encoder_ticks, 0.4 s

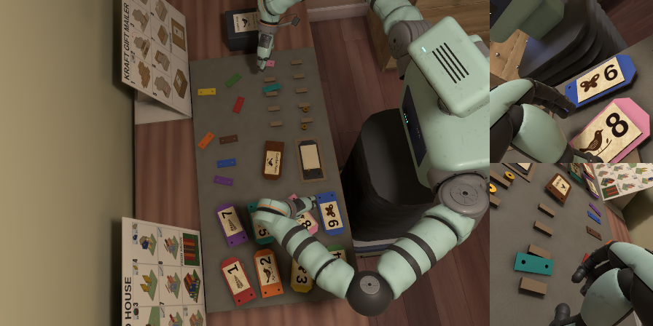R joints 28 87 -20 103 133 -70 -29, 464 -355 74, 0 2 -100, 46 89 1, 17, tips 13 18 90, 14 60 91, 5 37 62. L joints 97 60 -92 97 -74 94 47, 425 154 68, -1 0 -100, 88 48 -1, 59, tips 13 -6 105, 18 -77 106, 4 -78 106. Torso joints 192. Base. Camera 561 431 1248, 1 -36 -93, -99 11 -5
2372,3035,1823,3222,3567,1247,1720,17,13,18,90,14,60,91,5,37,62,3152,2729,997,3157,1209,3116,2578,59,13,-6,105,18,-77,106,4,-78,106,192,0,0,2048

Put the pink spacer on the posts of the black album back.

2354,2974,1822,3089,3650,1112,1523,19,13,17,90,13,62,91,5,37,62,3129,2716,991,3144,1205,3098,2571,70,13,2,105,18,-81,105,4,-81,105,192,0,0,2048
